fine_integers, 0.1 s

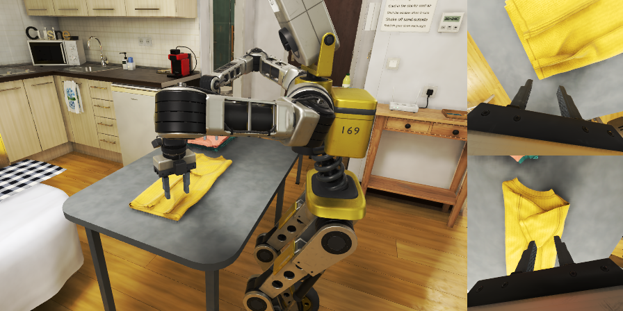R 397 -168 144, 0 0 -100, -97 -23 0, 35. L 400 175 93, 0 0 -100, -69 -72 0, 49. Base. Camera 86 857 545, 19 -89 -41, -98 -22 2
39730,-16788,14401,24649,-19471,-14,3529,40043,17548,9268,29142,-11695,59,4931,0,0,0

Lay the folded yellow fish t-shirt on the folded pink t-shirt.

39081,-15693,14201,25394,-18488,-13,3529,39451,16047,8168,30013,-9242,61,5231,2,-1,1
